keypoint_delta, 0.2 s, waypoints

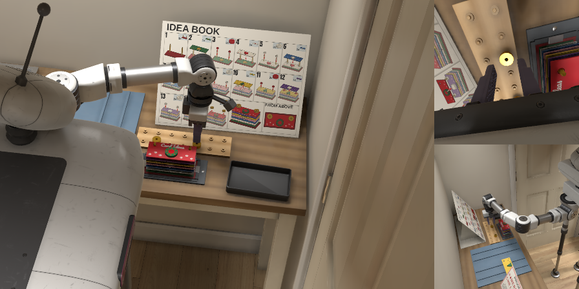R 45 1369 1469, 0 100 0, -9 0 -100, 34. Base. Camera 1434, 5 69 72, 100 -7 0

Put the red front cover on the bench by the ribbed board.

R493464491504500536497500464 B500500500
